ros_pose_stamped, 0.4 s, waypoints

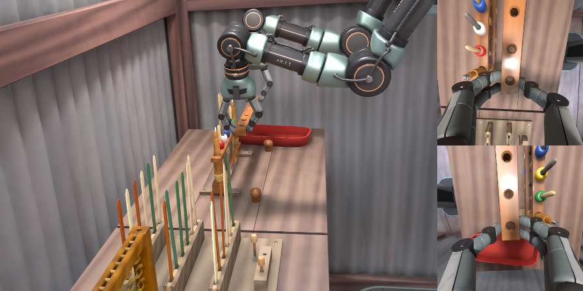R 539 -150 197, 0 22 -98, 100 0 0, 23, tips 0 -20 146, 12 20 146, -12 20 147. L 541 145 199, 0 -21 -98, -100 -1 0, 23, tips 0 20 145, 12 -20 147, -12 -21 147. Base. Camera 349 1373 613, 19 -92 -35, -98 -18 -7
right_pose: {position: {x: 0.5392, y: -0.1501, z: 0.1974}, orientation: {x: -0.703, y: -0.703, z: -0.077, w: 0.076}}
right_gripper: {position: 0.0232}
right_thumb: {thumb_x: 0.0000, thumb_y: -0.0199, thumb_z: 0.1455}
right_index: {index_x: 0.0115, index_y: 0.0204, index_z: 0.1463}
right_middle: {middle_x: -0.0115, middle_y: 0.0204, middle_z: 0.1467}
left_pose: {position: {x: 0.5405, y: 0.1451, z: 0.1991}, orientation: {x: 0.705, y: -0.701, z: 0.077, w: 0.074}}
left_gripper: {position: 0.0231}
left_thumb: {thumb_x: 0.0000, thumb_y: 0.0198, thumb_z: 0.1454}
left_index: {index_x: 0.0115, index_y: -0.0201, index_z: 0.1468}
left_middle: {middle_x: -0.0115, middle_y: -0.0205, middle_z: 0.1465}
base: {forward: 0.0000, left: 0.0000, turn_left: 0.000}

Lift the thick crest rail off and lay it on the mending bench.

right_pose: {position: {x: 0.4474, y: -0.1495, z: 0.0733}, orientation: {x: -0.703, y: -0.702, z: -0.076, w: 0.078}}
right_gripper: {position: 0.0076}
right_thumb: {thumb_x: 0.0000, thumb_y: -0.0054, thumb_z: 0.1404}
right_index: {index_x: 0.0115, index_y: 0.0102, index_z: 0.1432}
right_middle: {middle_x: -0.0115, middle_y: 0.0087, middle_z: 0.1430}
left_pose: {position: {x: 0.4496, y: 0.1457, z: 0.0733}, orientation: {x: 0.702, y: -0.704, z: 0.076, w: 0.074}}
left_gripper: {position: 0.0077}
left_thumb: {thumb_x: 0.0000, thumb_y: 0.0063, thumb_z: 0.1404}
left_index: {index_x: 0.0115, index_y: -0.0086, index_z: 0.1428}
left_middle: {middle_x: -0.0115, middle_y: -0.0098, middle_z: 0.1430}
base: {forward: 0.0001, left: 0.0000, turn_left: 0.000}
